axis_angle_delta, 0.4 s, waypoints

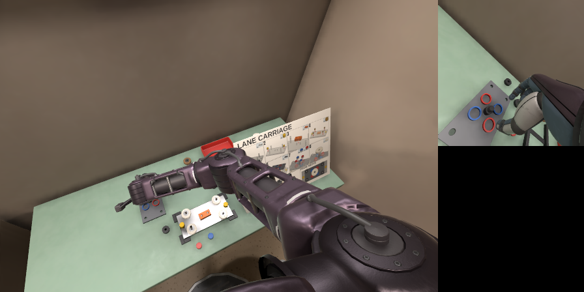R 522 63 85, -1 0 -100, 100 1 -1, 27, tips 12 12 105, 13 67 105, 6 36 62, -8 34 55, -18 33 50. Base. Camera 120 -34 759, 56 -27 -78, -44 -90 0

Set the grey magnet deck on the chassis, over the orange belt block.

position: 0.6 1.2 -5.2; rotation: -0.10 -0.57 -0.81 1.1; gripper: 2.7; thumb: 0.0 -0.1 0.0; index: 0.0 0.0 0.0; middle: 0.0 0.0 0.0; little: 0.0 0.0 0.0
base: 0.0 0.0 0.0
